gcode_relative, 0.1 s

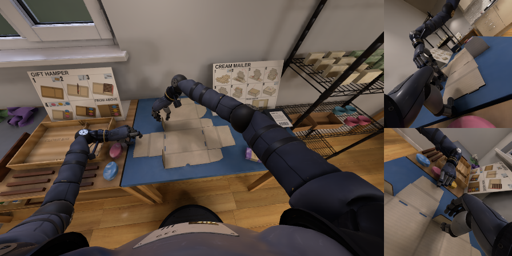R 597 107 97, 0 0 -100, -5 100 0, 24, tips 15 27 125, 21 66 125, 4 66 125, -12 67 122, -28 68 109. L 521 252 22, 17 -52 -84, -14 83 -55, 29, tips 16 -17 107, 16 -78 108, 6 -44 74, -10 -40 66, -22 -39 60. Base. Head -5 52. Camera 125 -6 608, 61 -5 -79, -9 -100 0

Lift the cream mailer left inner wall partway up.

T1 G91 G1 X1.2 Y2.2 Z-8.6 A0.0 B0.0 C0.0 S24.0
